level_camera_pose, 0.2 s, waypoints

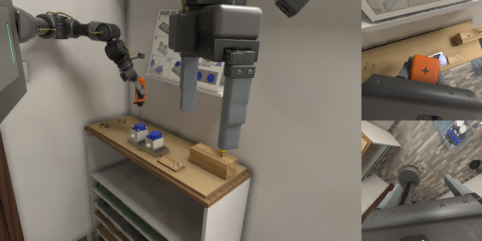R 34 104 291, 0 100 0, 32 0 -95, 110. L -169 297 1159, 49 86 14, 27 0 -96, 42. Base. Camera 570, 2 35 94, 100 -5 0
R509526323500600500532500405110 L458574540549586514527500404042 B500500500

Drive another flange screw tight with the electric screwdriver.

R508526323 L457574540549586514527500404032
